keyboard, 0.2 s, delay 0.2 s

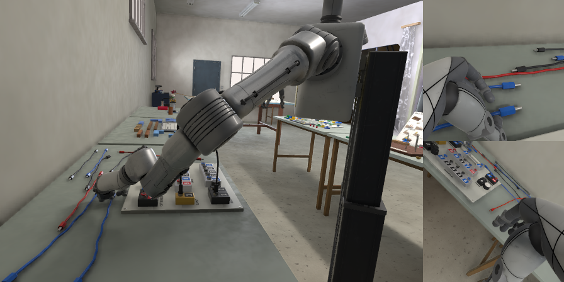R 359 97 1566, 0 100 0, -93 0 -37, 104, tips 9 -10 133, 25 112 135, 7 113 135, -11 113 131. L -317 381 886, -12 79 60, 98 0 20, 12, tips 16 -31 122, 18 -71 123, 7 -47 80, -11 -44 71. Base. Camera 400, 1 20 98, 100 -5 0

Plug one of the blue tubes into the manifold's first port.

L> f6 w1 x3 thumb 0 -4 -1 index 1 3 -1
